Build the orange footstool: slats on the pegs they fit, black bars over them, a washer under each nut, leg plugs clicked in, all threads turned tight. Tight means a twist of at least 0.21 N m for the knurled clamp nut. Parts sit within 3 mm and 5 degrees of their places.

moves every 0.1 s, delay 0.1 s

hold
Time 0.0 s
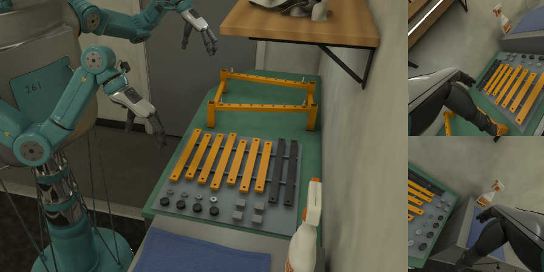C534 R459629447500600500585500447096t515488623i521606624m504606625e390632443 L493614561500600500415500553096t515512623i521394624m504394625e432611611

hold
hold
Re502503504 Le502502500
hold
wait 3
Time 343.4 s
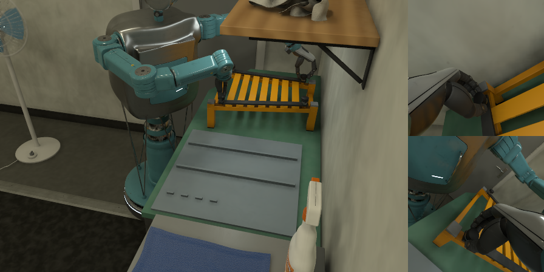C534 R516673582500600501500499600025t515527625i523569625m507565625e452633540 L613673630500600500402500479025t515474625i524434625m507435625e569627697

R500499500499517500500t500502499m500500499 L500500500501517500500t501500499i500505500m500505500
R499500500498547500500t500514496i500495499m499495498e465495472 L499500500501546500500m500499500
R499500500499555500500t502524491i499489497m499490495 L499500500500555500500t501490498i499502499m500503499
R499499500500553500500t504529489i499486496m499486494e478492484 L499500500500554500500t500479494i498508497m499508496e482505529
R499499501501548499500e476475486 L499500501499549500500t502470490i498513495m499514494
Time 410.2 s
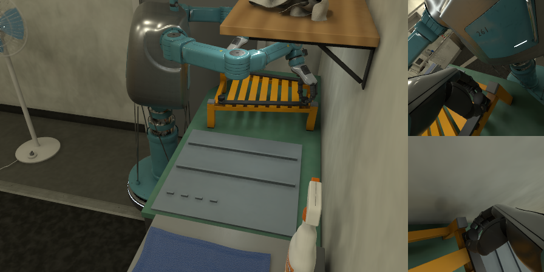C534 R601672576500600500567500426027t514526624i524568625m505567625e523626549 L533673659501600501549499587026t513474624i524433626m506433625e528633748

R499501500500449500500m500501500e469500473 L500500500499450500500
R499500500501451500500m500499500 L499500500499452500500m500499500e494489514
R499500500501452500500t500499500m500499500 L499500500499453500500e498510503
R500501500501453500500t501500500i500499500m501500500 L500500500499453500500t501498500i499503500m500500501e503518492
R501500500501453500500t501503500i500496500 L500499499499453500500t501495500i499506500m500504501
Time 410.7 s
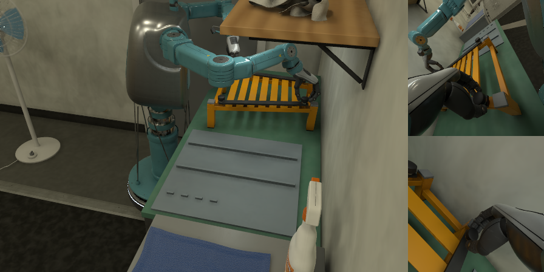C534 R601672576499600499600501509029t514525624i524569625m505568625e512627540 L532673660500600501461499592030t514476624i524431626m506431625e526633753

R501500499501454500500 L500499499499454500500
R500499500501469499500i500496500 L500499499499469500500t500495500i500506500m500505500
R500500500500503499500i500499500m500499500 L500500500500503500500t501500500i500501500m500506500
R500500500499532500500t500513497i499494498m500494498 L500500501501532500500t502490498i500505499m500505498
R500500500500544500500t502523492i498488496m500489496 L500500501501544500500t502479494i499510497m499509496e490498524
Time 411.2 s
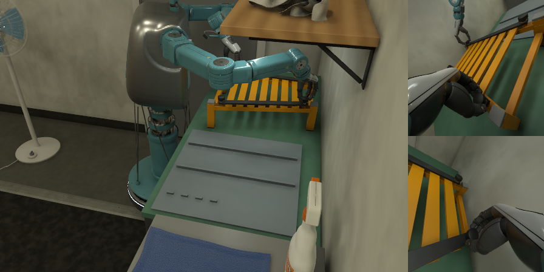C534 R601672576500600500589500545025t515527624i524566626m506568625e512628540 L533673659500600500429500571024t515475625i524436626m507436626e527633750

R500500500500546500500t503527490i498486495m500487495 L500501500500547500500t502469488i498516494m499513493e493494518
R500499500500547499500t505527490i498486495m499487495 L500500500500548500500t501471489i497516494
R501499500500548499500t505525491 L501499500499548500500t500470489i497517494m500514494
R501499500500550500500i497486496 L501499500499549500500t500471489m500515494
R501499500500553500500t505522493i497488497m500490497 L501499500500553500500
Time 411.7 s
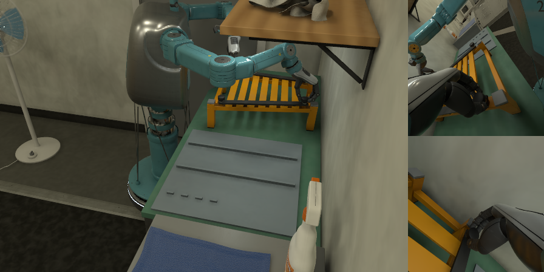C534 R601673576500600500592500461020t513530623i525565625m506565624e519627546 L532673659500600500508500600020t517471624i524437626m506436625e527634752

R500499499500555500500t505518495i498490498m500493498 L500500500500556500500
R500499499500556500500t505520494i498490497m500492497e533497539 L500500500500557501500e512500456
R500499499499551500500t505523492i498488496m500491496 L500499499500552501500
R499499500499531500500t504519494i498491497m500493497 L500499499500531500500
R499499500499511500500t504521493i498490497 L500499500500511500500
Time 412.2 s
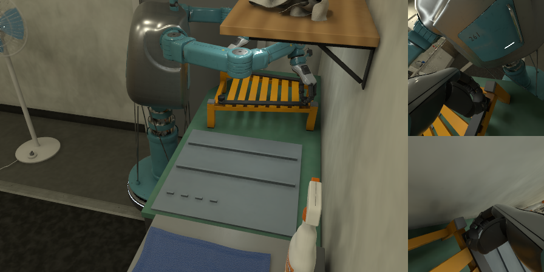C534 R601673576500600501522501403021t514529624i524564625m506565624e533627563 L533673659499600500586501551020t517471624i525437626m507436625e532636733

Rt504519494i498491497
Rt504522493i498489497m500492497
Rt503517495i498491498m500493498 Lt499479493i498512496m499511496
R500499499500498500500t501505499i500497499m500498499 L500499500500498499500t500494499i499503499m500503499
R500499499500492500500t500499500i500501500m500501500 L500499500500492499500t500501500i500499500m500499500
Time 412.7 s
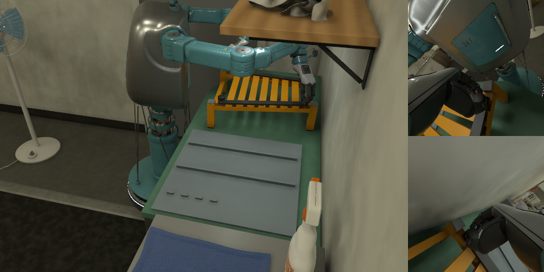C534 R601673576500600500519500402021t515529624i524565625m506566625e534627563 L533673659500600500588500548020t517471624i525437626m507436626e532636733

R500499499500474500500t500499500m500501500 L500500500500474500500t500501500i500499500m500499500e497497522
R500500499500456500500t500499500i500502500m500502500 L500500500500457500500t500502500i500498500m500499500
R499500500500447500500t499499500i500503500m500503500e469498462 L500500500500447500500t501502500i500498500m500498500
R499500500500445500500 L500500500500445500500t500504499i499494499m500497499
R499501500501447500500t499499499m500501500 L500500500499448501500t500503500
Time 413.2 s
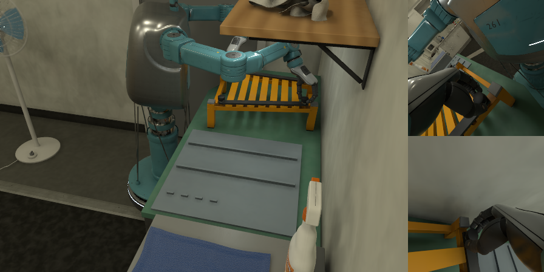C534 R601672576500600500581500441029t515525624i525568625m506569625e521627548 L533673659501600501530498595028t517475625i525432626m507432626e528632750

R499501500501450500500m500499500 L499500500498452501500t499501500i499497500
R500500501501452500500t500499500m500499500 L499500500499454500500i499500500e496496508
R500499500501452500500m500500501 L499500500500453500500t499499500e501513496
R500499500501453499500m500501500 L500500499499453500500
R501500500501454499500 L501499499499454500500m500501500
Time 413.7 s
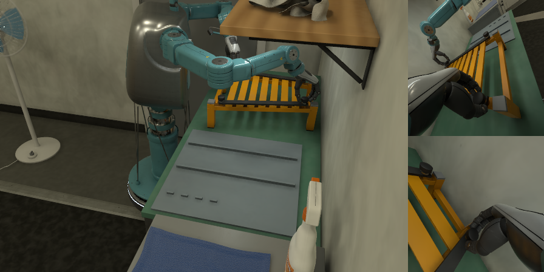C534 R601672576499600500597501526030t514524624i524569625m506569626e512628540 L532673659500600500446500584031t515476624i524430625m507430625e527633753

R501500500500454499500t501501500i499498500m500498500 L500499499500454500500t500498500i500501500m500502500
R501500500500453500500t501505500i499495500m500495500 L500500500500452500500t500495500i500505500m500505500
R501500500500451500500i499495500e529501525 L500501500500451500500m500505500e512493452
R500500501501475499500i500499500m500495500 L501500500501475500500t500498500i500505500m500505500
R500500500500515499500t500505499i500496499m500497499 L500500500501515500500t501501500i500505500m499501500
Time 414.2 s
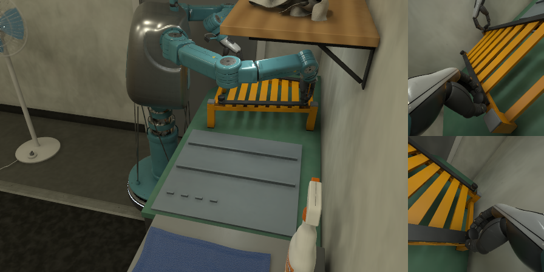C534 R601673576500600501554500584025t516526625i524566626m506565626e521630547 L533673659500600499403500525025t514475625i524435625m507434626e532630735

R499500500499541500500t500517495i499492497m500494497 L500500501501541500500i500505500
R499499501500547500500t502522492i498488496m499490495 L500500501500547500500t500497500i500501500m500502500e487501542
R500499500501546499500t504524492m499488495 L499501500500547500500t501487497i499505498m500506498
R500499500500546499500t505526490i498488496m499486494 L499501500500547500500t502476493i498511496m500511496
R500499500500547500500t505526490i498487496 L499501500500547501500t502469488i498516494m499515493
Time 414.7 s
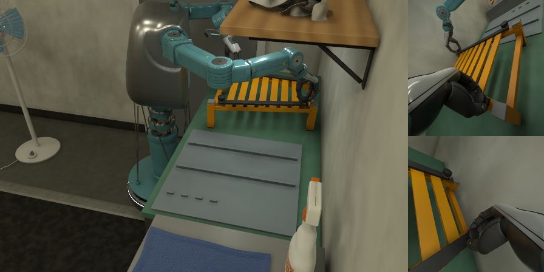C534 R601673576499600499598501520021t514529624i524564625m506565625e512627540 L533673659500600501451500587022t517472624i524435626m506436625e526631753

R501499499500548500500 L499500500500547501500t501474490i498515495m499513494
R500498499500548499500 L499499500500548500500t500472490i498516495m500514494
R500498499500550499500t503519494i499491497m500489496 L499499500500550500500
R500499499500553500500t503517494m500490496 L499499500500553500500
R500499499500555500500t502512497i499494499m500494498e533497534 L499500500500555500500t500482494i497510497m500509496
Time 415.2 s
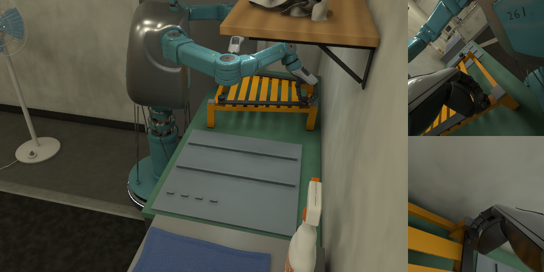C534 R601673576500600500576501435021t515529624i524564625m507565625e523627549 L533673659500600500538500592020t516471624i525436625m506437625e528635748

R500498499500556500500t500503500i499499500m499499500 L499500500500556500500t500496499i499502499m499502499
R499498500499543500500t500501500i499501500m499501500 L499499501500543500500t500501500i500499500m499500500
R499499500499501500500t501500500i500502500m499502500 L499499501500502500500t500501500i500499500m500499500
R499499500500463500500t502500499i500503500m500502500 L499500501501463499500t499502500i500498500m500498500e493496532
R499499500500446500500t501499499i500503500m500503500 L499500501501446499500t499502500i500497500m500498500
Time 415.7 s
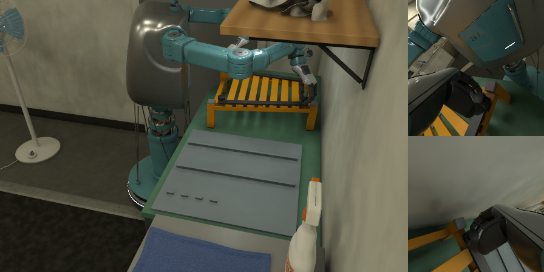C534 R601672576500600500552500415026t515525624i524566625m506567625e528627555 L533673659500600500565500576025t517474625i525434626m506434625e530636742

R499500500500444500500i500503500m500502500e467498465 L500500500500444500500t500503500i500496500m500497500
R499501500500447500500i500501500 L501500499499448500500
R499500501501450500500 L500499499499451500500t500501500i500499500
R500500501501452500500t500499500 L499499500499453500500t499500500e496501508
R500500500501452499500 L499499500499454499500i499501500e500518496
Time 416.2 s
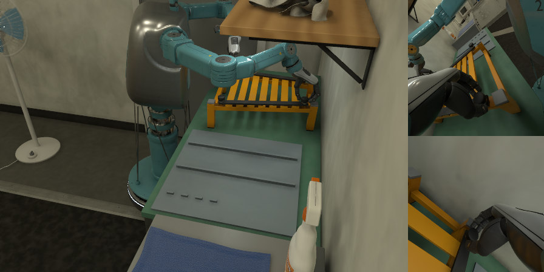C534 R601672576499600500600501492029t515525623i524568625m506569625e514627542 L533673659500600501476499597031t516476625i525430626m506431625e526632755

R500500500501452499500t500502501i500496500m501495500 L500500500499453500500t499494500i499506500m501505500
R500500500501453499500 L500499499499453500500
R501500500501458499500t500503501i500495500m500498500 L500499499500459499500i500506500m501505500
R500500500501488499500t500504500i500501500m500502500 L500500500500489499500t500496499i500503499m500503499
R499500501500523500500t501509498i499495499m500496498 L500500500500523500500t503484496i499507498m499507497
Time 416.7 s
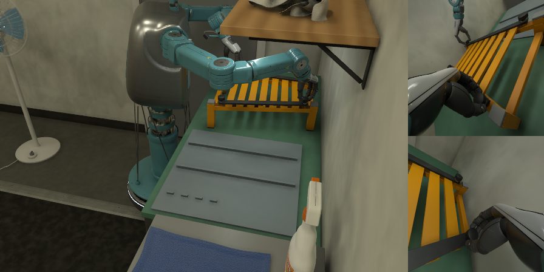C534 R601673576500600500583500555025t515526625i524566626m506566625e514629542 L533673659500600500422500563024t514474625i524436626m507435626e529635746

R499499501499541500500t502520494i498490497m500490496 L500500501501541501500t505473490i498511496m499512494
R500500501500546499500t504528490i497484495m499484494 L500500500500546500500t504469488i497514495m499514494e492496520
R500499500500547499500i498486495m499484494 L500499500500547500500i497515495m500514494
R500499499500548500500t505527490i498486496m499484494 L500499500500547500500t498478492i498512496m500510496
R500499499500549500500t504525491 L500499499500548500500t497480494i499512497m500509497
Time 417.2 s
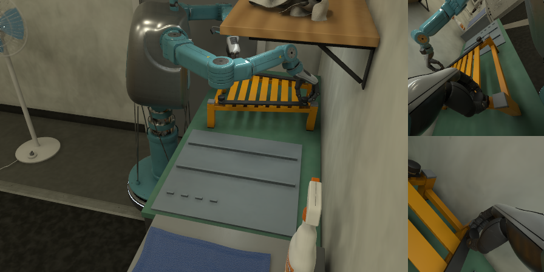C534 R601673576500600500597500477020t514529624i524564625m507565625e515628543 L533673660500600501492499600020t519470624i523435625m506436625e526635754

R500499499500552500500t504521493i498489497m499487496 L499499500500551500500t497479493
R500499499500554500500t503519494i498490497m499488496e531497530 L499499500500555500500
R500499499500556500500i498491497 L499500500500557500500t497480493e513501460
R500499499499556500500 L499499500500556500500t497479493i498512496m500510496e512494455
R499499500499540500500 L499499500500540500500t497478492m500511496
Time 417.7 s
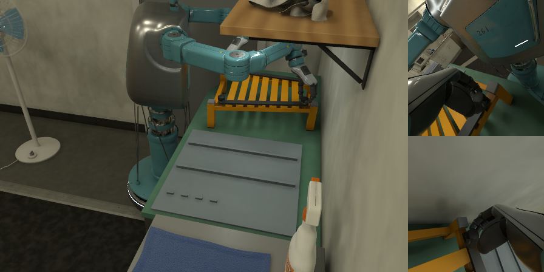C534 R602673576500600500533500406021t514528624i524563625m507564625e531628560 L533673659500600500579500561020t517471624i524435626m505436625e531637737

R498499500499517500500 L499499500500518500500t497480493i498511496m500510496
R498499500500504500500t504522493 L499499500t497479493
Rt504524492i498490497m499488495 Lt498476491i498513496m500511495
Rt504527490i498488496m499486494 Lt498473490i498514496m500513495
Rt504529489i498487496 Lt499471489i498515495m500514494
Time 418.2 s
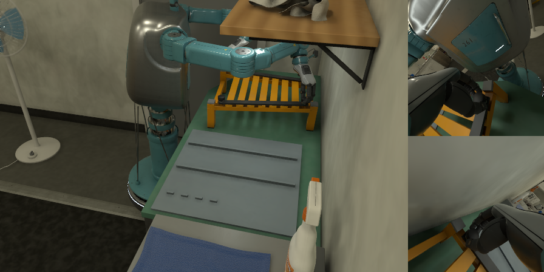C534 R601673576500600500518500402021t515528624i524563625m506564625e534628563 L533673659499600500588500548020t517471624i524436625m505436625e532636733

hold
Rm499485494 L499498500t498471489
hold
hold
R499499500500498500500t502519494i498492497m500490496 L499498499500499500500t499481493i499510497m500509496
R499499500500493500500t501505499i500498499m500498499 L499498499500494500500t500495499i500502499m500502499
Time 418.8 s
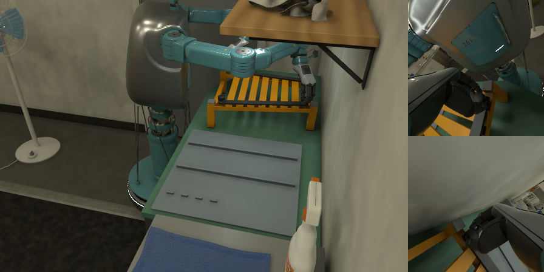C534 R601673576500600500519499402020t515529624i524563625m506565625e534628563 L533673659500600500587500549020t516471624i524436625m506436625e532636733

R499499499501476500500t500499500i500501500m500501500 L499498499500477499500t500501500i500499500m500499500
R499499499501457500500t500499500i500501500m500501500e475496466 L500499500500458499500t500501500i499498500m500499500e493497537
R499499500500447500500t499499500i500502500m500502500 L500499500500448500500t501501500i499498500m500498500
R499500500500445500500t498499500i500502500m500503500 L500499500500445500500t501501500i499498500m500498500
R499500500500447500500t498497500i500503500m500504500 L500500500499448500500t501503500i500496500m500496500
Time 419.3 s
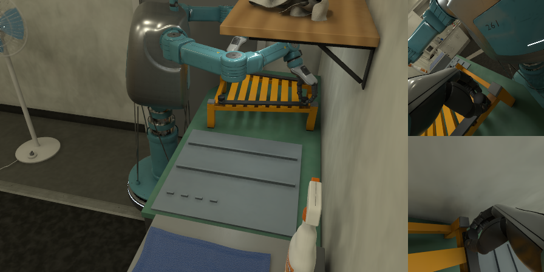C534 R601673576500600500580500439027t516525625i525567625m506567625e522627548 L533673659500600501532499595027t516475625i524433626m506433625e528634749

R499500500500450500500t499497499 L499500500499451500500t501503499m500498500
R500500501501452500500e478499483 L499500500499453501500t501502500i500498500e496496510
R500500500501452500500t500500499i500501500 L500500500499454500500t500501500e500514497
R500500500501453500500t500501500 L500500500499453500500t499499500
R500500500501454499500 L501499499499453500500m501499500
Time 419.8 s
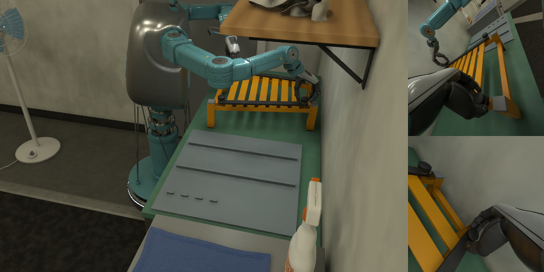C534 R601673576499600499597501524031t515523624i525569626m506570626e512628540 L532673659500600500447500585032t516477625i524430626m506431625e526635752

R501500500501454499500t500500501i499498500m500498500 L501500499500454500500t499498500i500502500m501501500
R501499500501453500500t500504501i499494500m500494500 L500501500501453500500t499495500i500506500m501505500
R501500500500451500500t500504500 L500500500501451500500e513479454
Rt500506500i500499500m500494500 L500499500500472500500t500495500i500506500m500505500e507469474
R499500500500511499500t500501499i500498499m500499499 L500500500501511499500t500499500i500501500m500501500
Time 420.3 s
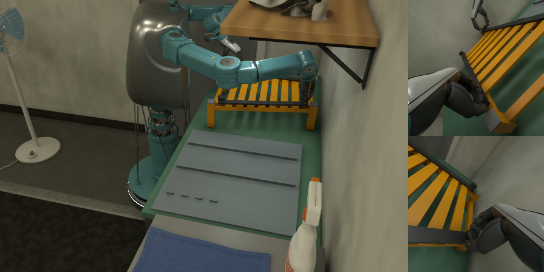C534 R601673576499600500554500584025t515526625i524565626m506565626e520630546 L532673659500600499403500526025t515474625i524435626m507434626e532631737

R499500500499540500500t501512497i499493498m500495498 L500500501501539500500t502488497i499505499m499506498
R499500500500547500500t502522493i498487496m500489495 L500500501500547500500t502477492i499510496m499510495
R500500499500546499500t504530489i498484495m499483493e484491488 L500500500500547500500t501470488i498515494m499515493
R500499499500546499500 L500499500500546500500t500471489i498516494m500513494
R500499499500547499500 L500499499499547501500t499473490
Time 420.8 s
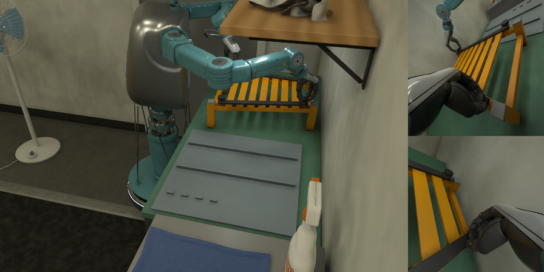C534 R601673577499600500598501522020t513529624i525563625m505565625e512627540 L532673659500600501449499586021t518471624i524435625m506436625e527628753

R500499499500547500500e511503508 L500499499499547501500t498480494i498513497m500509497
R500499499500547500500 L500499499499547500500e501511496
R500499499500548500500 L500499499500548499500t498480493
R500499499500552500500 L500499500500551499500t498477492i498513496m500509496
R499499498500555500500e532495532 L500499500500555500500t498475491i498514495m500511495
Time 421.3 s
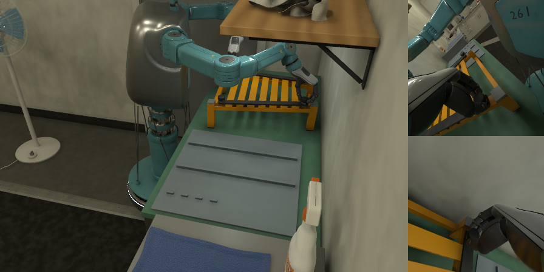C534 R601673577500600501578501438020t514529624i525563625m505565625e522629549 L533673659500600500534500594021t518472624i524435626m506436625e528634750

R499499498500556500500 L499499500500557500500t498472489i498516494m500512494e513502456
R499499499499553500500 L499499499500553499500t498471489m500513494
R498498499499534501500t506528489i496486495 L499499499501534499500
L499499500501513500500
hold
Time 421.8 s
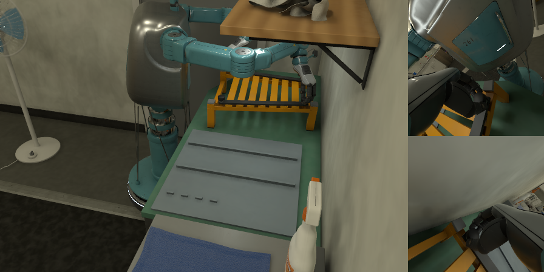C534 R602673576500600500518500402020t515529624i525563625m505564625e534628564 L533673659499600499587501549020t517472624i525436626m507437625e532635733

R498499500500500500500
hold
hold
R498498499500498500500t503522493i498489497m500489496 L499499500501499499500t498478492i497512496m499509496
R498498499500493500500t501507498i499496499m500496499 L499499500500495499500t499492498i499504499m500503499e500496506
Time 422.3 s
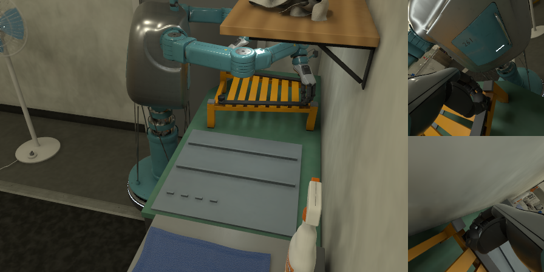C534 R602673576500600499519499402020t516529624i524563625m505564625e534628563 L533673659500600500587500549021t517472624i525436625m507437625e532635733

R499499499501476500500t500499500i500501500m500501500 L499499501500477500500t500501500i500499500m500499500
R499499499501457501500t499499500i500501500m500501500e475496466 L499499500500458500500i501499500
R499499500500447501500t499499500i500502500m500502500 L500499500500448500500t501501500i500498500m500499500
R499500501500444500500t498499500i500502500m500503500 L500499500500446500500t501501500i500497500m500498500
R499501500501447500500t498498500i500504500m500504500 L500500500499448500500t501503500i500496500m500497500e489482531
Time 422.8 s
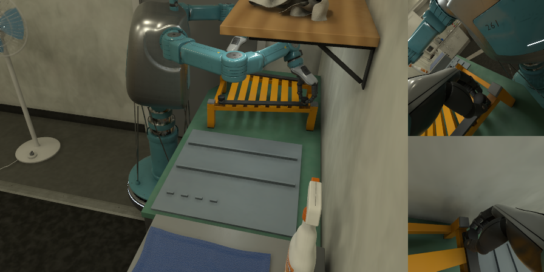C534 R601673576500600499579500439026t517525625i524566626m505566626e522627548 L532673659500600501532499595027t516475625i525434626m507433626e528631750

R499500500501451500500t499498499 L500500500499452500500t501503500m500497499
R499499501501452500500i500502500 L499500501499455500500m500498500e495492511
R499500501501452499500 L499500500500455500500t499500500m500499500e501515499
R500499501501452499500m501500500 L500500500499453501500i499499500e505524487
R500500500501453499500t500501501 L501500499499453500500
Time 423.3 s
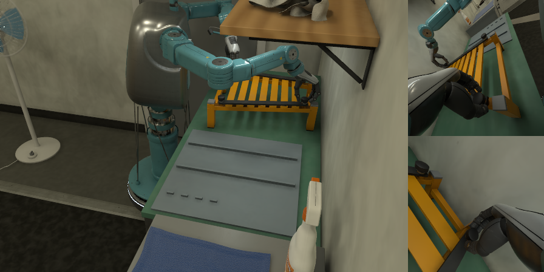C534 R601673576499600499599501513031t516523624i524569626m505569626e513628541 L532673659500600501457499590032t517477625i525431626m507430626e526629755

R501499500501454499500t499499501i499498500m501499500 L501500500500454500500t499498500i499502500m500501500
R500499500501453499500t499503501i499494500m501494500e517502513 L500500500500453500500t499494500i499506500m500506500
R500500500500451500500t500505500 L500500500501451500500i500506500e512491452
R501500501500468499500t500506500i500494500m500494500 L501500500501468500500t500494500i500506500m500503500
R500500501500507499500t500506500i500499499m500501499 L500500501501507499500t501496499i500503499m499504498
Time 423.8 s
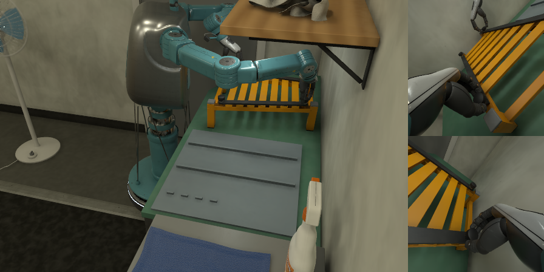C534 R601673576499600500555500583025t515526625i524566626m506565626e519630546 L532673659500600499404500527025t514474625i524434626m507433626e531631738

R499500500499538500500t500510498i499494498m500495498 L499500501501537500500t503483495i499507498m499508497e492499536
R499500500500547500500t502521493i498489496m500490495 L499500501501547500500t503473490i498512495m499512494
R500500500501546499500t505529489i498483495m499483493 L500500500500547500500t501470489i497515495m500515494
R500499500500545499500t507528489i498485495 L500500500499547500500i497516495
R499499500500546500500t508529489i497485495 L499499500499547500500t498472489
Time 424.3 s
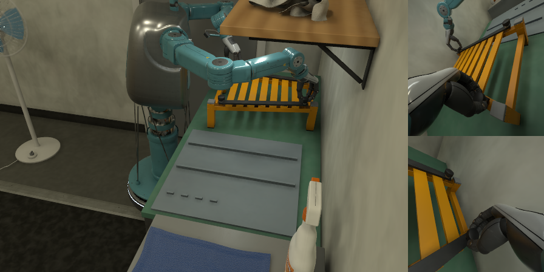C534 R601673576499600499597501524020t511529624i525563625m506564625e512628540 L532673659500600500448500585020t519470624i523436625m506436625e526631753

R500498500501540499500 L500498499499539500500
R500498500501523499500t509528489m499484493 L500498499500522500500t497472489
hold
hold
hold
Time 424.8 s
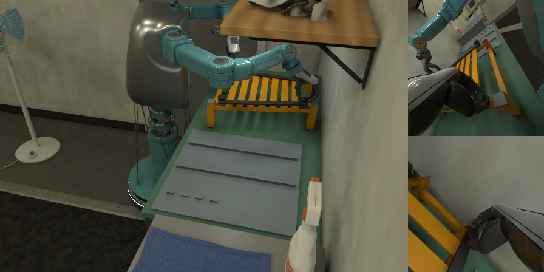C534 R601673576500600500599500487020t512529624i524563625m506564625e514628541 L532673659500600500482500598020t519471625i523436625m506436625e525632755

Rt510529489m500485494 Lt496471488
hold
R499498500
hold
R499498501 Lt495471488m500512495
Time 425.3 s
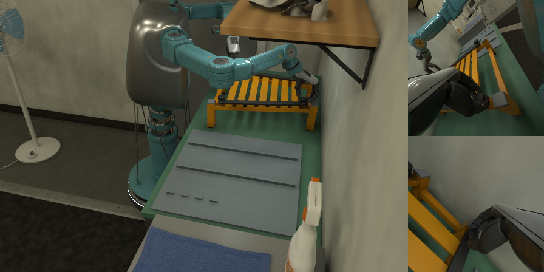C534 R601673576500600500599500487020t513529624i524564625m506564625e514628541 L532673659500600500482500598020t519471624i523436625m506436625e525632755

hold
hold
R499498501500520500500 L500499500500520500500
R499498501500539501500 L500499500500539500500
R499499501500549500500 L501499500500549500500
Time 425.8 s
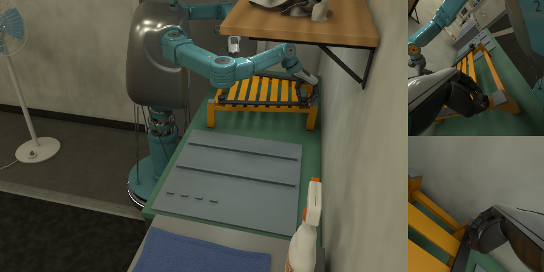C534 R601673576500600501592501461020t514529624i524564625m506564626e517628544 L532673659500600500509500600020t517471624i523437625m507436625e526634753

R499499501499554500500 L501499500501553500500
R499498501499542500500 L500499500500541500500t495471488i498514495
R499498501499521500500 L500498500500520500500
Rt510529488i497483494
hold
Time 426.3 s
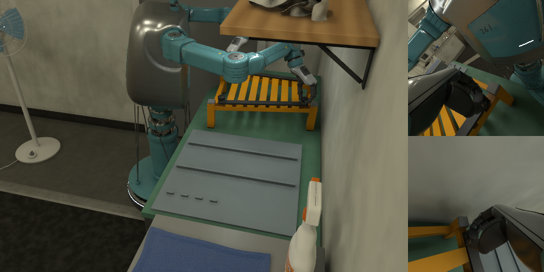C534 R601673576500600500557500418020t514529624i524564625m506564626e527628554 L532673659500600500560500580020t516471624i524437625m507436625e529637744

L500499499500501500500
R500498501500515500500 L500499499500515500500
R501498501501537500500 L500499500501537499500e508496468
R500498501500537500500 L500499499501537499500
R500498501499519500500 L500498499501519500500
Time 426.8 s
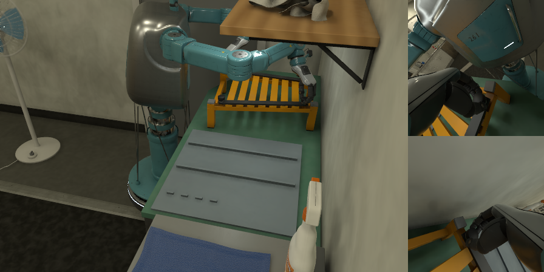C534 R601673576500600500524500403020t515529624i524564626m506563625e533629562 L532673659500600500585500552020t516471624i524437625m507436625e532636734

R500498501500506500500
hold
Rt507527490i498484495m499486494 Lt498473490i498513496m499512496
R500498501500500500500t504514496i499492498m499493497 Lt497486496i499506498m500506498
R500498501500498500500t500499500i499500500m501500500 L500499500500498499500t499500500i500499500m501500500
R501498500500484500500i499501500m500501500 L500499500500484499500t500501500m500499500
